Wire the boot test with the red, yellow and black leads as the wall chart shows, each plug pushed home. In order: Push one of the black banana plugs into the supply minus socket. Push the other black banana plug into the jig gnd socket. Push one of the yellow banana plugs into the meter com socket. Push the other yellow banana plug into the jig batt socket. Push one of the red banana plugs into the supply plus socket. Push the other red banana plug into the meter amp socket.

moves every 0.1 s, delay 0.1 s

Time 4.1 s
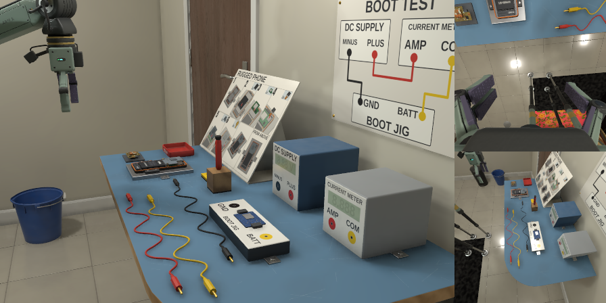C516 R400549525500600500527500404120e317517547

hold
R504502498
R511504494500498500500e512500504
R521507489500497499500e523501507
R530510484501496498500e533503510
R540513479501495498500e544501509
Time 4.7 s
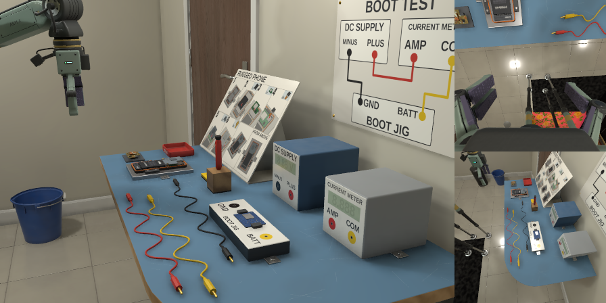C516 R408552521501600500530500405120e326518550

R548515475501493498500e554503508
R552517473500493498500e556500503
R553517472500493497500e554495497
R549516474501493497500e552500496
R541513478501494497500e547510497
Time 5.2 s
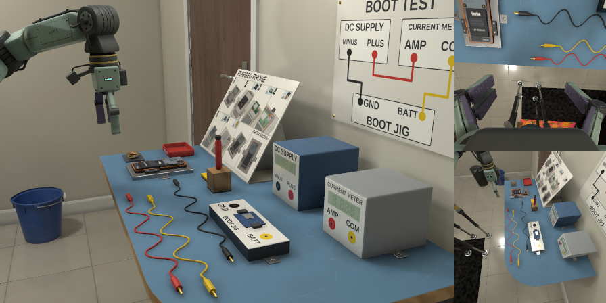C516 R435560507503600502542501409120e356517551

R533510483501496497500e536509497
R524507488500497498500e524502495
R515505492500498498500
R509503496
R504501498500499499500
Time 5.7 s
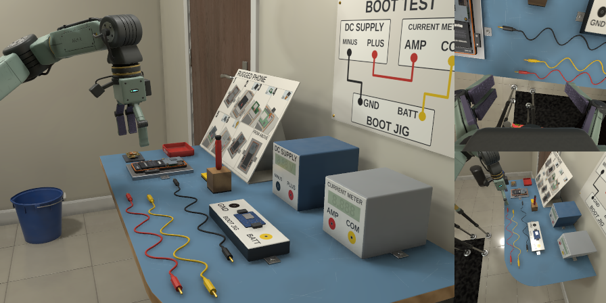C516 R446564501506600503547500412120e369519548

R502500499
hold
hold
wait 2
B501497501
B502492501
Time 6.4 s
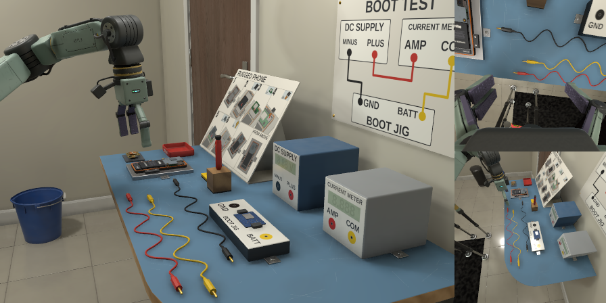C516 R447564500506600503548500412120e369519548

B504487502
B505482503
B507478505
B508473506
B509469506
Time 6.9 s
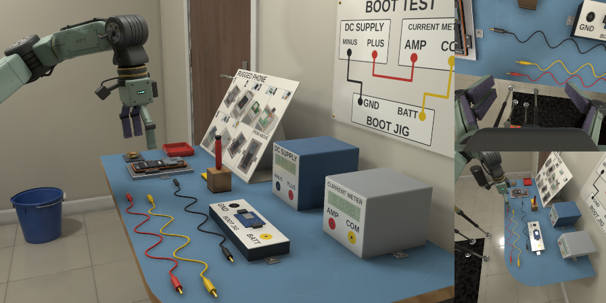C516 R452564493506600503549500413120e374519540

B510466506
R500500500 B511463507
B511461508
B512459508
B513457508
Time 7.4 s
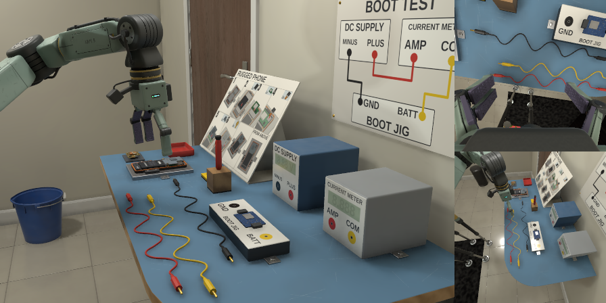C516 R462564480506600503551500414120e383519525

B513457508
B512457508
B512458508
B512460508
B512462508
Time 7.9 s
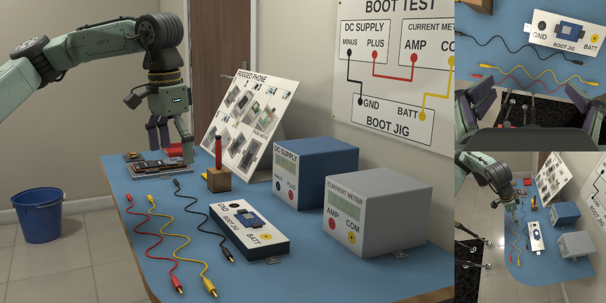C516 R474564465506600504554500416120e393519507

B511464507
B510466507
B508469506
B507474505
B506478504
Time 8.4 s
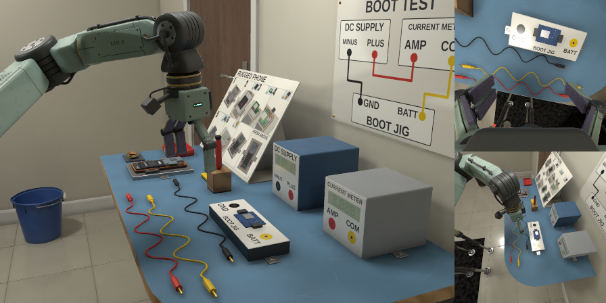C516 R483564454506600504556500417120e402519494

B505483503
B504488502
B503492502
hold
hold
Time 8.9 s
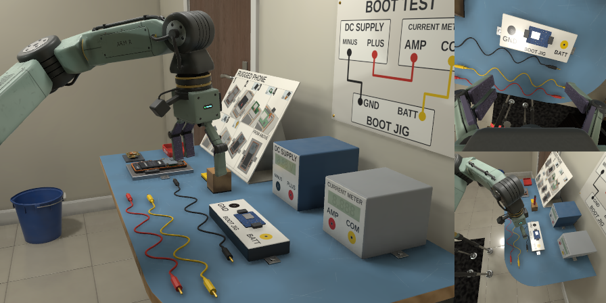C516 R487564450506600504557500418120e405519490

hold
hold
hold
R498501507500497500460
R496503516500494500460
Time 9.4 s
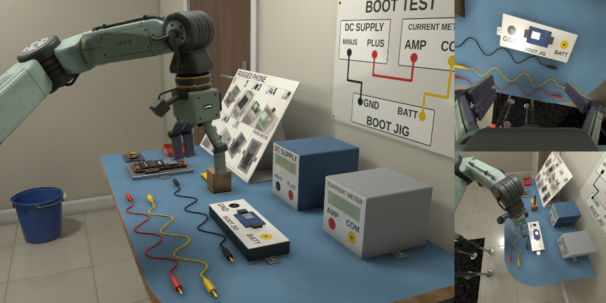C516 R486564451506600504558500419120e404519490

R493506526500490500460
R490507534500486500460e479503504
R487509545500482500460e473502504
R485510552500479500460e472504504
R485511553500478500460e475506504
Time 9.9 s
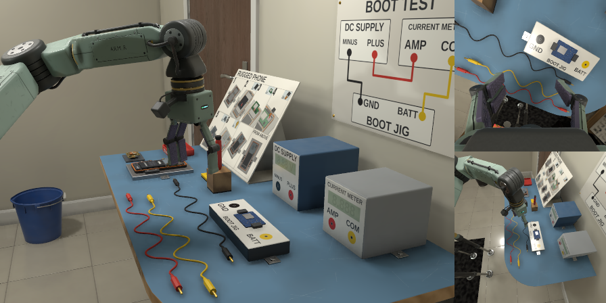C516 R481569472505600505578499438083e392522492

R485511553500478500460e478506503
R485511554501478500460e480505502
R484511555501478500461e483505501
R485511554501478500500e487505501
R485511553501478500500e490505501
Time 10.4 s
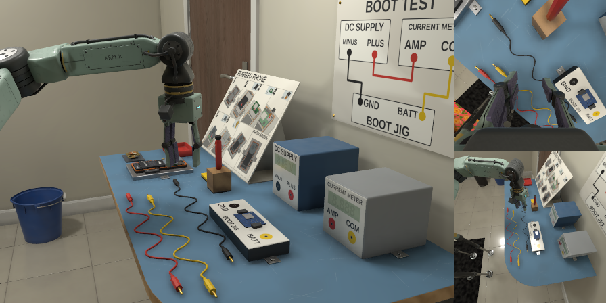C516 R472575501502600506597500475038e382525494

R485511553500478500500e494504501
R485513552500478500500
R488515544501479500500
R491518534501480500500
R495518521501483500500
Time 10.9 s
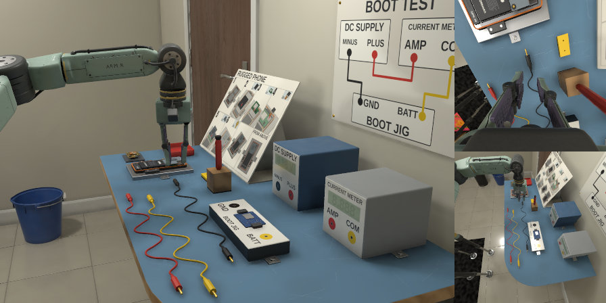C516 R465582526499600506599500515026e380529495

R497516511501487500500
R499511503501493500500
R500506500501496500500e500499500
R501503500e501496499
Re502499500
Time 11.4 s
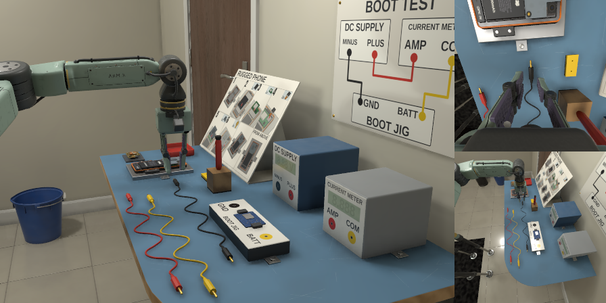C516 R464588529498600507596500529026e380531495

hold
hold
hold
R500506499500498500493
R501511498500497500500
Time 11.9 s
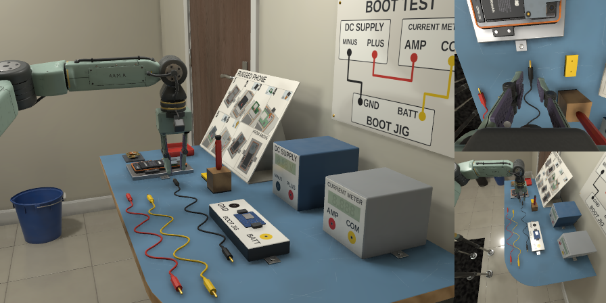C516 R465589529498600507596500530026e380531496

R502516498500497500500
R502518499500497500500
R501517500
R500512500
R500508500e499501500
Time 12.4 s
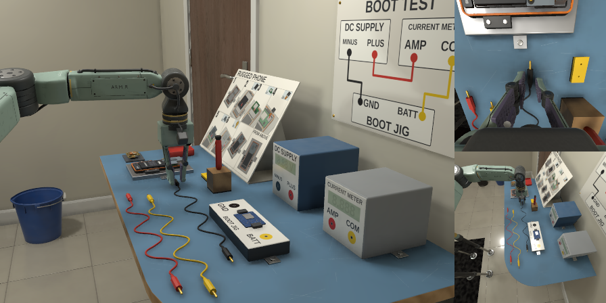C516 R465597528498600507594500533019e381536497

R500505500
R500502500
hold
R500500500500500500481
hold
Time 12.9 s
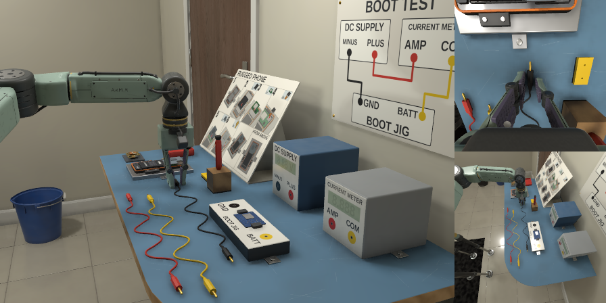C516 R465598528498600507594500533018e380536497

hold
hold
hold
hold
hold
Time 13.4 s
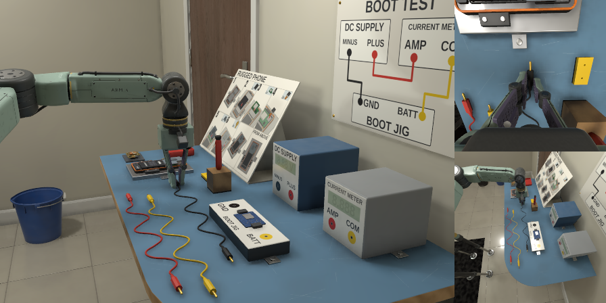C516 R465598528498600507594500533011e381536497

hold
R502494498500501500500
R506486497500503500500
R511477494500505500500
R514469489500508500500
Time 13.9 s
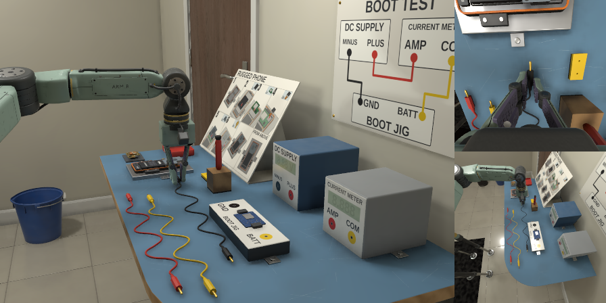C516 R468593527498600507596500529010e382534496

R518465480500515500500e512482496
R519467472500522500500e510482495
R516479466500527500500
R513492464500529501500
R515499467499530501500
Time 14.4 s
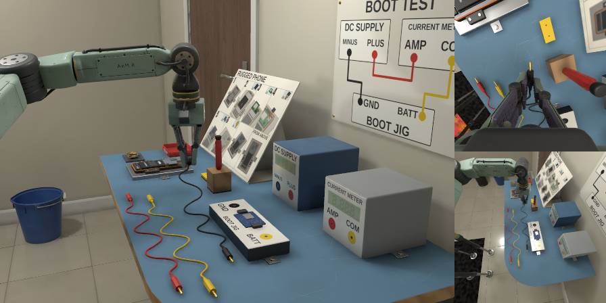C516 R476579512501600508599500489010e387528495

R520500472499531500500e513504501
R526500478499531500500e519503500
R530500483500530500500e526505500
R535501486500530500500e531507499
R537502489500529499500e533508498
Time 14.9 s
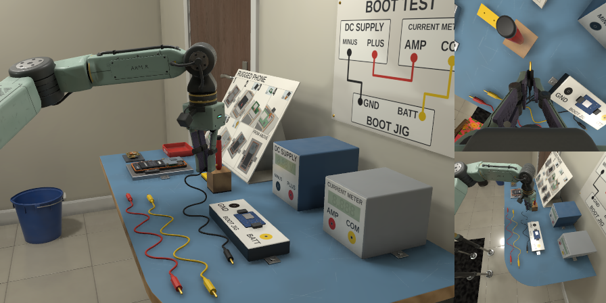C516 R491579500504600505577500436010e399530495

R540506492500530499500e536509496
R542511495500529499500
R538519499500523499500
R531522503501516499500
R522520505501510499500
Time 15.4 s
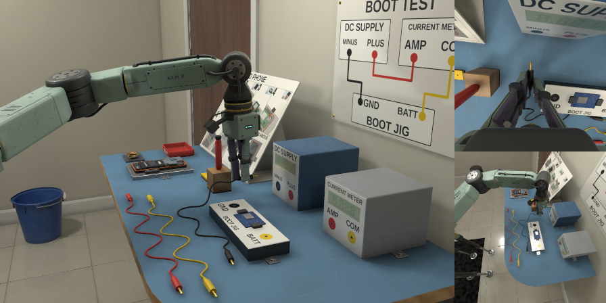C516 R511587498506600502541500409010e418537492

R514515505501505500500
R508509504
R504505502500501499500
hold
R500501500
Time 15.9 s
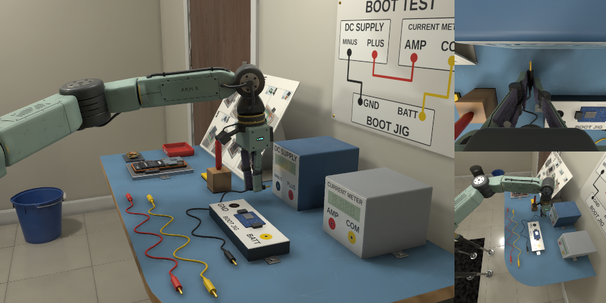C516 R515592500507600502535500407010e422541491

hold
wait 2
R503501502
R507502504
R509502504e510496495
R509500503e510496495
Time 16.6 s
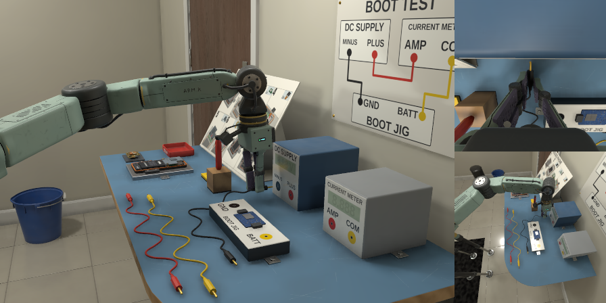C516 R518592501507600502536499407010e424540490

R507499503
R506500503
R507500503
R508500502
R508500503
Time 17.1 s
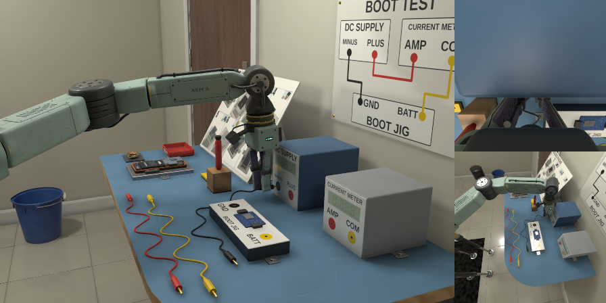C516 R522592503506600502536500407010e429541488

R510500503
R510500504
R510500504501500499500
R508501503
hold
